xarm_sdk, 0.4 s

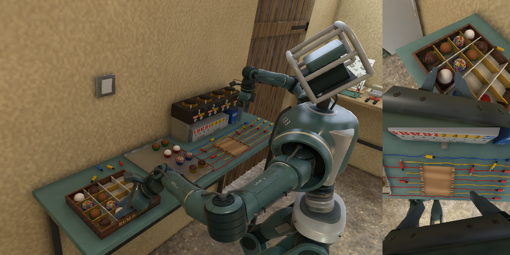R 357 -302 177, 0 -1 -100, 0 -100 1, 110. L 524 424 43, 61 28 -74, 44 -90 1, 40. Base. Camera 51 992 731, 36 -82 -45, -89 -45 10
right.set_servo_cartesian([357.0, -301.8, 177.3, 179.6, 0.2, 0.1])
right.set_gripper_position(850)
left.set_servo_cartesian([524.2, 424.4, 43.0, 179.0, -42.3, 26.5])
left.set_gripper_position(311)
base.move(0.0, 0.0, 0.0)

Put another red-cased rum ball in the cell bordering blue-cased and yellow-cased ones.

left.set_servo_cartesian([525.6, 418.5, 61.1, 179.1, -42.5, 26.3])
left.set_gripper_position(426)
base.move(0.0, -0.2, 0.0)
